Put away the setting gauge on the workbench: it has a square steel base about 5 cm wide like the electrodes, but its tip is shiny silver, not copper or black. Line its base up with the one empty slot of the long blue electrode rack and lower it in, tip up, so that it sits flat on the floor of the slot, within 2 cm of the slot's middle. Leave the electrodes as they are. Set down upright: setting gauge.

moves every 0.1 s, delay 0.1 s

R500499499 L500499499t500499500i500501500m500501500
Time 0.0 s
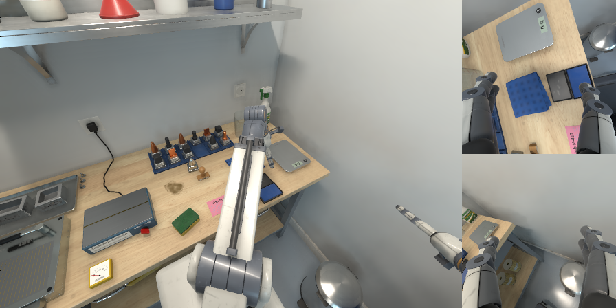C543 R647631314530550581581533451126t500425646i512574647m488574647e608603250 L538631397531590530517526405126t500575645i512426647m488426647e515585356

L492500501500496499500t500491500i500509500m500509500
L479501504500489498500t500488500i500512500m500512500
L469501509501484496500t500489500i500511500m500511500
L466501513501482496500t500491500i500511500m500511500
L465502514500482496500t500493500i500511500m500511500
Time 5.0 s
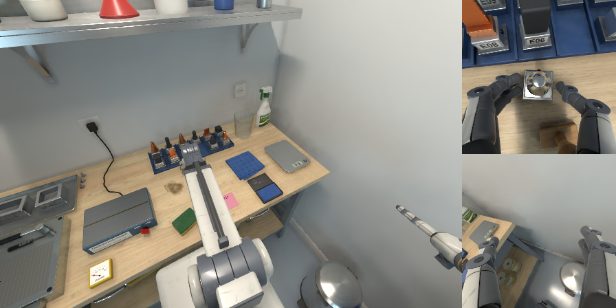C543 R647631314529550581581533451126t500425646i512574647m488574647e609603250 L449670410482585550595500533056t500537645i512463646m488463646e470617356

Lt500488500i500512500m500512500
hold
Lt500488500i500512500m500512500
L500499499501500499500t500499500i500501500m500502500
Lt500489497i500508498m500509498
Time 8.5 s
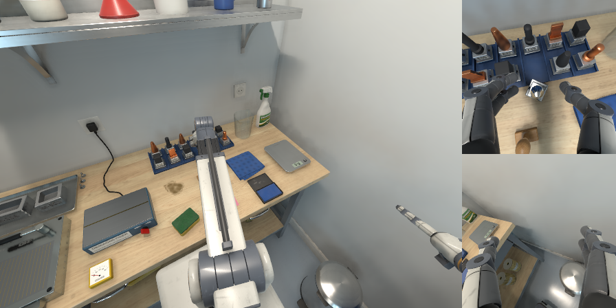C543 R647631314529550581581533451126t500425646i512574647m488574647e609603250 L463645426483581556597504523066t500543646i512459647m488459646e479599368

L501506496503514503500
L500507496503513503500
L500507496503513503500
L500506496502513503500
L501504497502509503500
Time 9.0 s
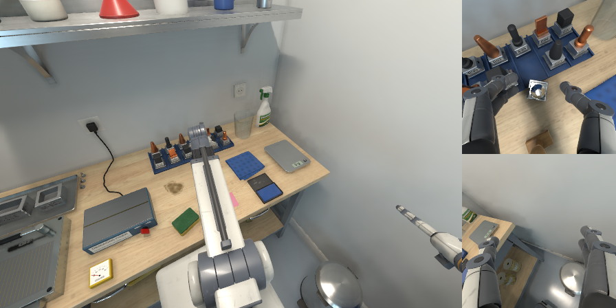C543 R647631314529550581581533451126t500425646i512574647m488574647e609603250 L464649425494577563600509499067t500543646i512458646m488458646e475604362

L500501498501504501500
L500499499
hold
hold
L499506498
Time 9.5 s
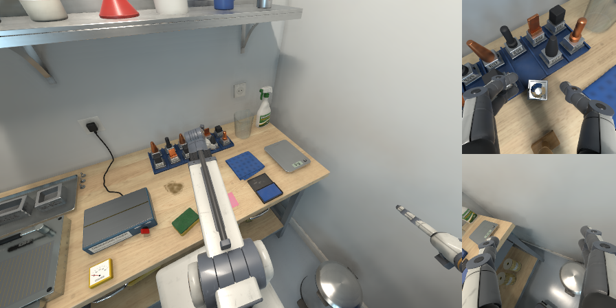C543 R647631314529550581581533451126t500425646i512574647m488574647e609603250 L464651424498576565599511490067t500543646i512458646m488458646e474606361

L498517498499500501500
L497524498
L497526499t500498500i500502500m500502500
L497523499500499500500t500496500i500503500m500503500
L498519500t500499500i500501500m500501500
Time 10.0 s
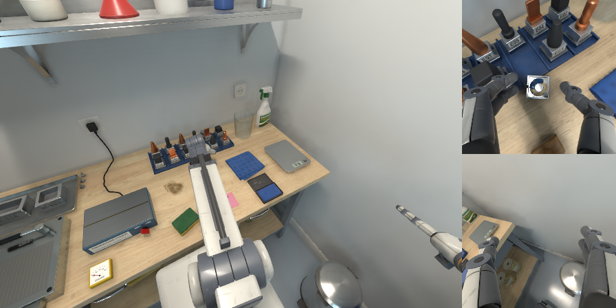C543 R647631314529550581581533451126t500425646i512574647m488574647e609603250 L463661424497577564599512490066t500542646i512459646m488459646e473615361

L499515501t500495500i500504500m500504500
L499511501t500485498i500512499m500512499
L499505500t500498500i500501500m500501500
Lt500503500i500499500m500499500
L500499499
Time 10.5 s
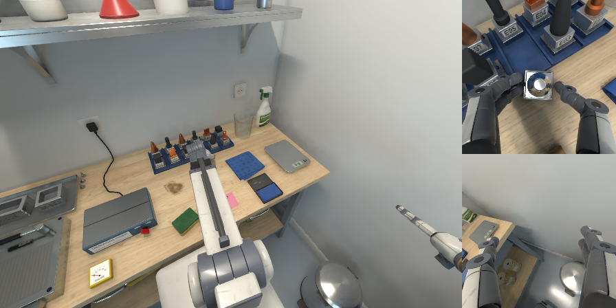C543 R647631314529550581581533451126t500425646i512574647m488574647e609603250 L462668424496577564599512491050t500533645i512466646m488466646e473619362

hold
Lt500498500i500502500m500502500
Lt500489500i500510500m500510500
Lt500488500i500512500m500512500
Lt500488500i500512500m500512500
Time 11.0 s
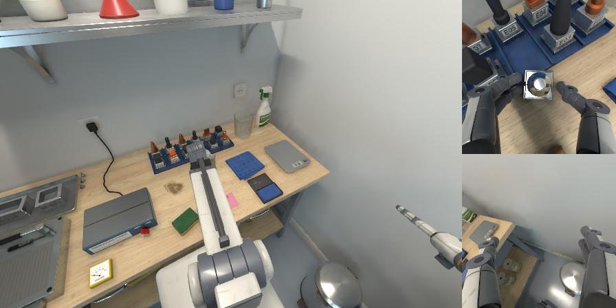C543 R647631314529550581581533451126t500425646i512574647m488574647e609603250 L462668424496577564599512491049t500533645i512467647m488467646e473619362

Lt500489500i500511500m500512500
Lt500494498i500504499m500504499
Lt500483494i500512496m500511496
Lt500473488i500519493m500519493
Li500520493m500520493
Lt500472489i500522493m500523493
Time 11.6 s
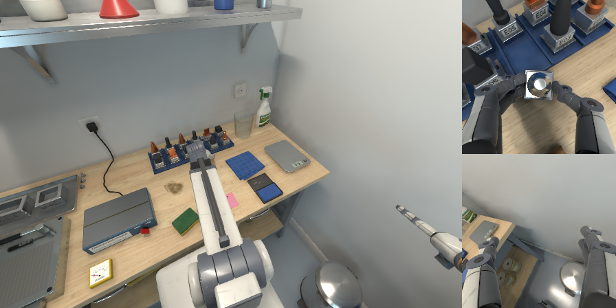C543 R647631314529550581581533451126t500425646i512574647m488574647e609603250 L462668424496577564599512491037t500527645i512473646m488472647e473619362

L500497499
L500492500499497499500m500524492
L500486500498493498500t500473489
L500483501497489497500
L500482501497485496500
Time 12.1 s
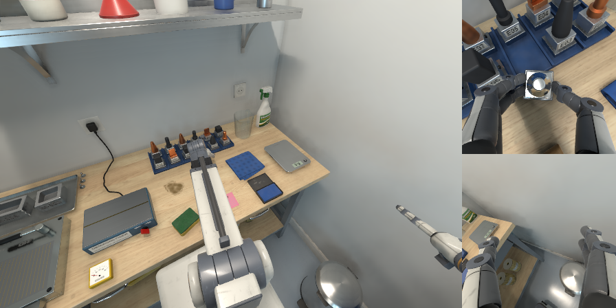C543 R647631314529550581581533451126t500425646i512574647m488574647e609603250 L462666424494578562599511496036t500526645i512473647m488472647e474617362

L500483502496483496500
L501484503496482496500
L500485505496482495500
L500486506496483495500
L499487507496483496500
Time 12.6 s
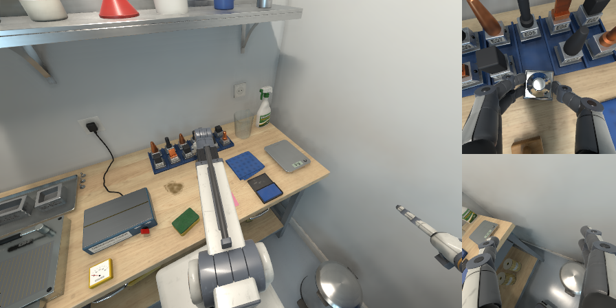C543 R647631314530550581581533451126t500425646i512574647m488574647e609603250 L462658427482584551596503529036t500526645i512473647m488472647e479607372

L499488508496482496500
L499491506497487497500
L499494502
hold
hold
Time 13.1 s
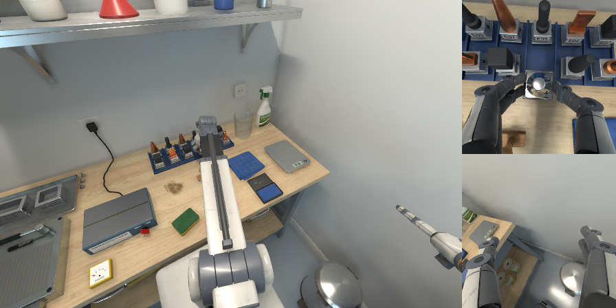C543 R647631314529550581581533451126t500425646i512574647m488574647e609603250 L461655430476588542588500548036t500526645i512473647m488472647e481604379

L496503509
L492509519
L492514521
L494516515
L496516508500499500500
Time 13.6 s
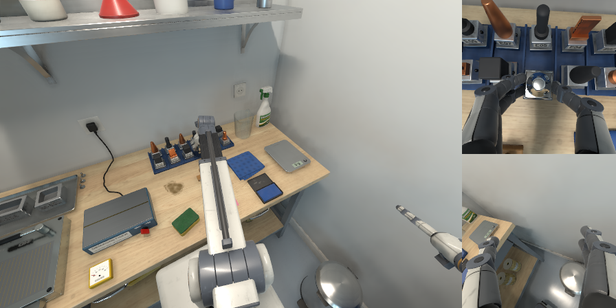C543 R647631314529550581581533451126t500425646i512574647m488574647e609603250 L459659436477588542588500548036t500526645i512473647m488472647e478607386

L498513504
L499509500
L500504499
L500500498
hold
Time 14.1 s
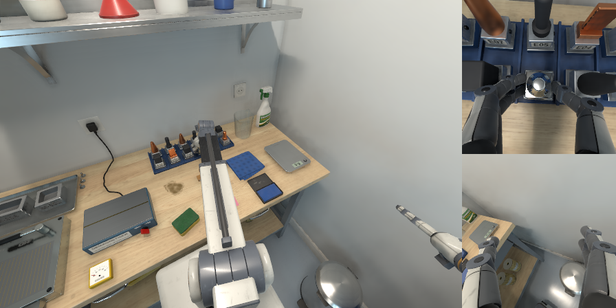C543 R647631314529550581581533451126t500425646i512574647m488574647e609603250 L457666439476587542587501549036t500526645i512473647m488472647e477613389

hold
L500500499t500486496i500512497m500512497
Lt500499500i500501500m500500501
Lt500501500i500498500m500498500
Lt500502500i500497500m500497500
Lt500503500i500497500m500496500
L500498498
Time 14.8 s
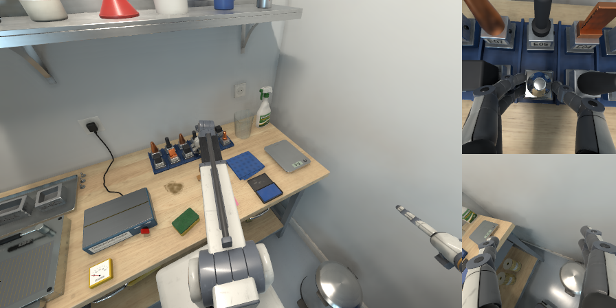C543 R647631314529550581581533451126t500425646i512574647m488574647e608603250 L457667439476588542587501549040t500529645i512471647m488471647e477613389

L502490495m500497500
L504481491
L508469485t500501500m500500499
L510461480t500505500i500496500m500498500
L512457477t500513500i500488500m500489500
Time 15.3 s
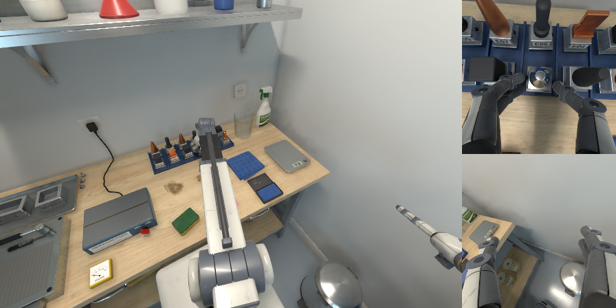C543 R647631314530550581581533451126t500425646i512574647m488574647e609603250 L460657434476588542587500549045t500531645i512469647m488468646e480604383

L512457477t500515500i500486500m500487500
L511462479m500489500
L509469482
L507475485
L505481488
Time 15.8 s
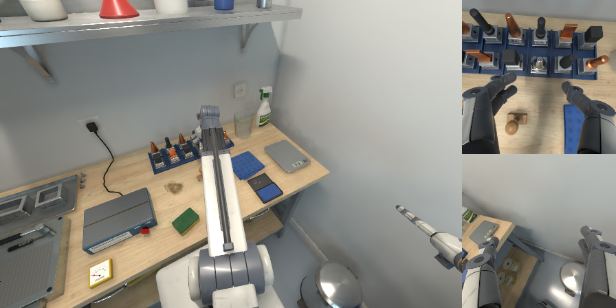C543 R647631314530550581581533451126t500425646i512574647m488574647e608603250 L466638424476587542587500549073t500546645i512456647m488455647e485590373

L503489493
hold
hold
hold
hold
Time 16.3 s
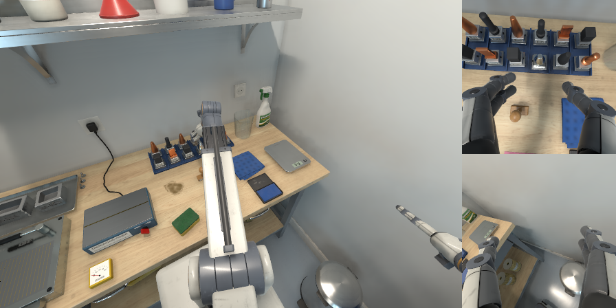C543 R647631314529550581581533451126t500425646i512574647m488574647e608603250 L467635421476588542587500549074t500546645i512455647m488455647e485588372

hold
hold
hold
hold
hold
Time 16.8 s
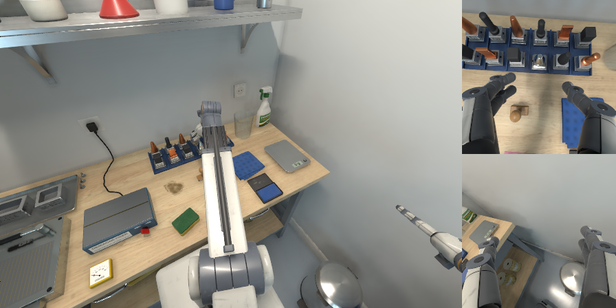C543 R647631314529550581581533451126t500425646i512574647m488574647e609603250 L467635421476588542587500549074t500546645i512455647m488455647e485588372

done
